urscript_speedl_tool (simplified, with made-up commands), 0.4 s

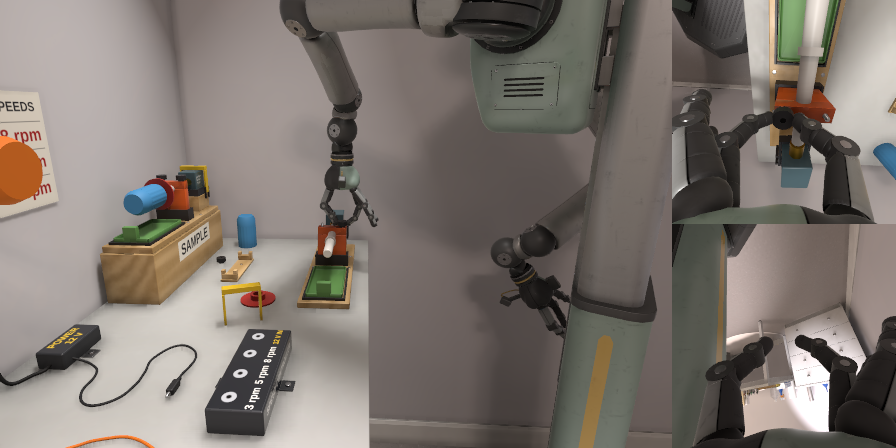R 563 525 915, 60 78 -20, 46 -14 88, 25, tips 0 -22 145, 23 102 129, 0 21 146, -23 101 131. L 15 282 1053, 0 100 -1, -100 0 10, 18, tips 0 17 144, 23 -85 142, 0 -18 145, -23 -88 141. Base. Camera 1241, 0 27 96, 100 1 0

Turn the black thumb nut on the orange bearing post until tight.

right: speedl(in_tool([0.000, 0.000, 0.000, 0.00, 0.00, 0.00]), a=5)
right: rq_move(205)
right: set_thumb([0.000, 0.000, 0.000])
right: set_index([0.000, 0.000, 0.000])
right: set_middle([0.000, 0.000, 0.000])
right: set_ring([0.000, 0.000, 0.000])
left: speedl(in_tool([0.001, 0.000, 0.001, 0.00, 0.00, 2.14]), a=5)
left: rq_move(249)
left: set_thumb([0.000, 0.000, 0.003])
left: set_index([0.000, 0.012, 0.005])
left: set_middle([0.000, 0.000, 0.000])
left: set_ring([0.000, -0.002, -0.003])
set_base([0.000, 0.000, 0.000])
